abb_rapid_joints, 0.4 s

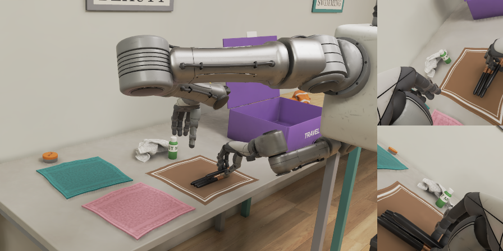R joints 25 23 -77 107 -30 -84 88, 511 -10 56, 36 -1 -93, 93 -1 36, 10, tips 17 39 133, 24 65 136, 7 65 135, -11 64 132. L joints 56 80 -80 144 35 -54 65, 483 219 232, -5 2 -100, -88 48 5, 104, tips 9 10 133, 25 -112 135, 7 -113 135, -11 -113 131. Torso joints 827. Base. Camera -357 1099 667, 66 -69 -31, -71 -71 7
T_ROB_R: MoveAbsJ [24.7,22.8,-76.8,106.9,-29.8,-84.3,87.6], vmax, fine, tool0;
T_ROB_R: g_MoveTo 9.9;
T_ROB_R: Set_thumb [16.7,39.0,133.1];
T_ROB_R: Set_index [24.4,65.2,135.6];
T_ROB_R: Set_middle [6.8,65.0,135.2];
T_ROB_R: Set_ring [-11.5,63.9,131.7];
T_ROB_L: MoveAbsJ [56.3,80.1,-80.4,144.0,35.5,-54.4,65.3], vmax, fine, tool0;
T_ROB_L: g_MoveTo 103.7;
T_ROB_L: Set_thumb [8.8,9.9,133.1];
T_ROB_L: Set_index [24.9,-112.5,134.8];
T_ROB_L: Set_middle [6.5,-112.6,135.3];
T_ROB_L: Set_ring [-11.4,-113.3,131.3];
Set_torso [827.1];
Set_base [0.0,0.0,0.0];

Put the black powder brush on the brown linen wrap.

T_ROB_R: MoveAbsJ [24.6,20.1,-78.1,101.8,-32.8,-82.2,90.1], vmax, fine, tool0;
T_ROB_R: g_MoveTo 0.0;
T_ROB_R: Set_thumb [16.7,46.0,130.6];
T_ROB_R: Set_index [23.8,60.5,134.3];
T_ROB_R: Set_middle [6.7,63.5,134.7];
T_ROB_R: Set_ring [-11.4,63.0,131.6];
T_ROB_L: MoveAbsJ [56.4,80.1,-80.3,144.1,35.6,-54.4,65.3], vmax, fine, tool0;
Set_torso [826.1];
Set_base [0.0,0.1,0.0];
